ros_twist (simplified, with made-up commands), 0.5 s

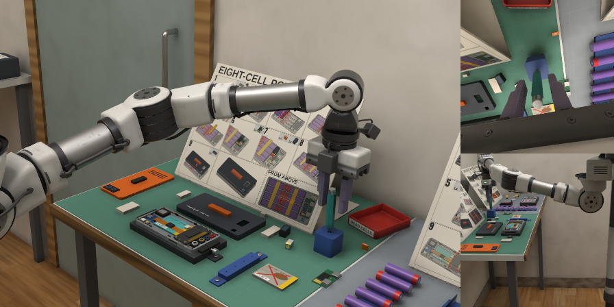R 853 -175 956, 0 -1 -100, 26 -96 1, 35. Base. Camera 132 -912 1466, 51 77 -38, 84 -53 3

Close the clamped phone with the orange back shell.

twist: {linear: {x: -0.048, y: 0.105, z: 0.114}, angular: {x: 0.00, y: 0.00, z: 0.00}}
gripper: {position: 0.035}
cmd_vel: {linear: {x: 0.000, y: 0.000}, angular: {z: 0.000}}
